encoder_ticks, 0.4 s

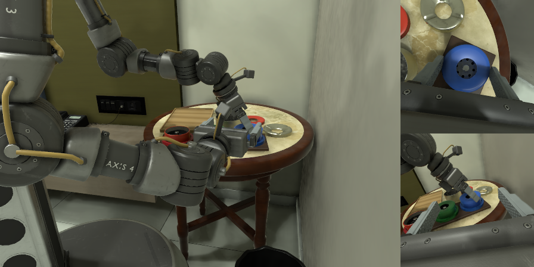R joints -18 4 2 89 -47 17 -10, 395 -105 269, 72 69 0, 69 -72 0, 110. L joints 17 6 -48 84 -2 -65 -146, 517 23 201, 48 -15 -87, -30 -95 0, 86. Torso joints 663. Base. Camera 56 -697 532, 36 85 -38, 91 -40 -4
1843,2099,2074,3064,1517,2237,1936,110,2240,2113,1503,3001,2026,1308,388,86,663,0,0,2048

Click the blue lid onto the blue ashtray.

1844,2099,2074,3064,1517,2238,1936,110,2241,2112,1499,2988,2028,1319,390,101,663,0,0,2048
